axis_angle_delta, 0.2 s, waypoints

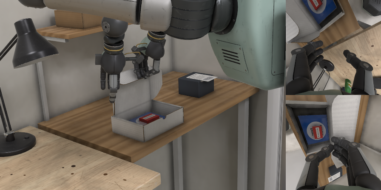R 617 77 196, 38 14 -91, 85 33 41, 0, tips 0 -7 144, 23 3 146, 0 7 147, -23 2 146. L 508 254 195, 29 1 -96, -91 32 -27, 55, tips 0 37 145, 23 -36 146, 0 -36 146, -23 -36 146. Base. Camera -717 738 616, 85 -41 -32, -45 -89 -6

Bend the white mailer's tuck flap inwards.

right position: -1.2 -3.4 0.2; rotation: -0.25 0.09 0.97 5.6; gripper: 1.3; thumb: 0.0 -1.6 0.2; index: 0.0 1.4 0.2; middle: 0.0 1.1 0.1; ring: 0.0 1.6 0.2
left position: 0.0 0.0 0.0; gripper: 5.5; thumb: 0.0 0.0 0.0; index: 0.0 0.0 0.0; middle: 0.0 0.0 0.0; ring: 0.0 0.0 0.0
base: 0.0 0.0 0.0
